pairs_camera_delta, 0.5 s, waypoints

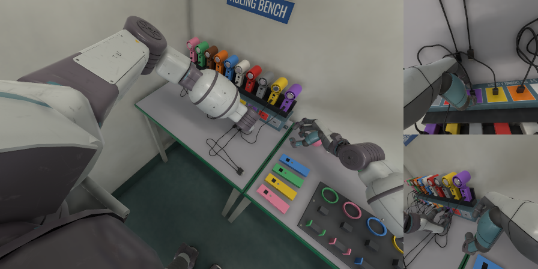R 393 -2 762, -63 14 76, 45 -74 50, 31, tips 24 22 136, 24 94 137, 9 54 93. L 258 -118 928, 38 -63 68, -13 -76 -63, 12, tips 21 -35 153, 23 -81 154, 9 -54 93. Base. Camera 743, 0 -57 -82

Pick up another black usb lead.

R: position x=+0 y=+0 z=+0 grip=-18 thumb thumb_x=+0 thumb_y=+12 thumb_z=-3 index index_x=+2 index_y=-13 index_z=-2 middle middle_x=+0 middle_y=+0 middle_z=-1 | L: position x=-28 y=+20 z=-85 rotation rx=+0.1 ry=+0.0 rz=+0.0 grip=-1 thumb thumb_x=+0 thumb_y=+0 thumb_z=+0 index index_x=+0 index_y=+0 index_z=+0 middle middle_x=+0 middle_y=+0 middle_z=+0 | base forward=+0 left=+0 turn_left=+0.0
